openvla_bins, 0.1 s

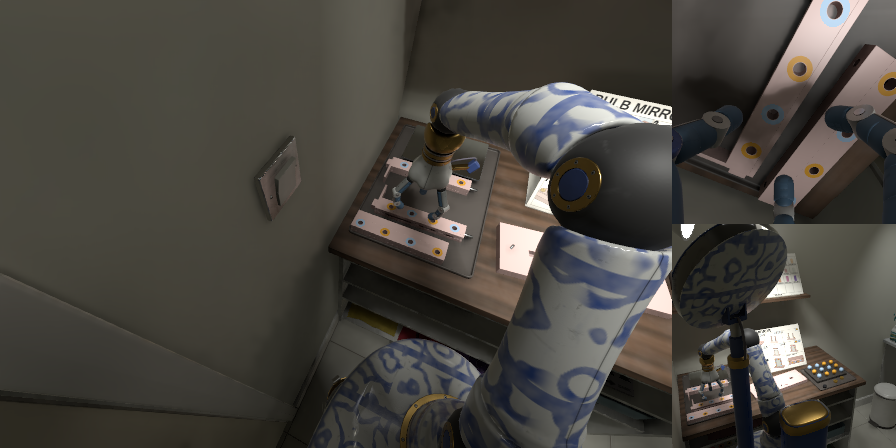R 202 -51 709, 0 57 82, -42 75 -51, 72, tips 0 -44 147, 38 22 146, -38 22 146. Base. Head 26 55. Camera 641, 0 -57 -82

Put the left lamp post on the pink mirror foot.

126 132 134 128 127 127 130 128 128 128 128 128 128 128 128 128 128 128 128 128 128
